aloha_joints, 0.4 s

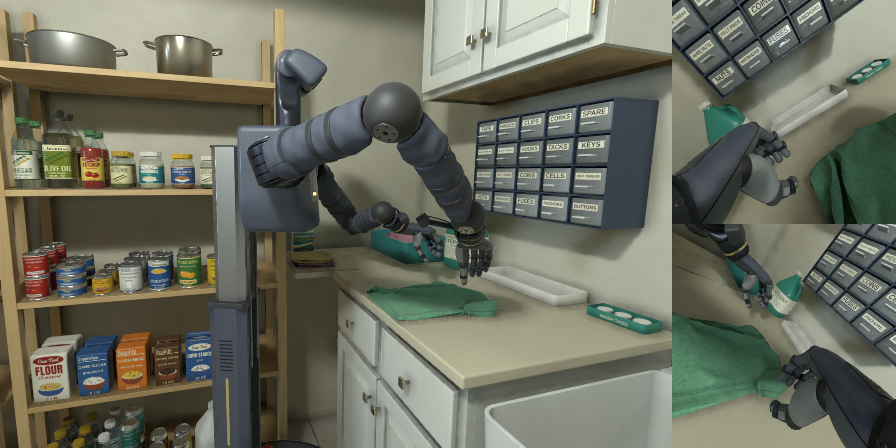R joints 110 41 -139 102 -3 14 94, 528 -108 1031, 6 23 -97, 38 89 24, 29, tips 15 25 124, 21 69 125, 4 69 125, -13 69 122, -27 71 109. L joints 30 40 -58 131 -9 -98 84, 486 175 1016, 36 3 -93, -86 -38 -35, 28, tips 15 -25 124, 21 -68 125, 4 -69 125, -12 -69 121, -28 -71 109. Torso joints 807. Base. Camera 288 -1078 1286, -9 99 -13, 100 10 1
[0.531, 0.704, -1.013, 2.291, -0.165, -1.712, 1.460, 0.29, 0.015, -0.025, 0.124, 0.021, -0.068, 0.125, 0.004, -0.069, 0.125, -0.012, -0.069, 0.121, -0.028, -0.071, 0.109, 1.922, 0.719, -2.434, 1.781, -0.050, 0.245, 1.638, 0.30, 0.015, 0.025, 0.124, 0.021, 0.069, 0.125, 0.004, 0.069, 0.125, -0.013, 0.069, 0.122, -0.027, 0.071, 0.109, 0.807, 0.000, 0.000, 0.000]

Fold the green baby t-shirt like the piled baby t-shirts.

[0.597, 0.633, -0.938, 2.209, -0.025, -1.798, 1.415, 0.29, 0.015, -0.025, 0.124, 0.021, -0.068, 0.125, 0.004, -0.069, 0.126, -0.013, -0.069, 0.122, -0.028, -0.071, 0.109, 1.894, 0.582, -2.402, 1.578, -0.157, 0.471, 1.681, 0.30, 0.015, 0.025, 0.124, 0.021, 0.069, 0.125, 0.004, 0.069, 0.125, -0.013, 0.069, 0.122, -0.027, 0.071, 0.109, 0.808, 0.000, 0.000, 0.000]
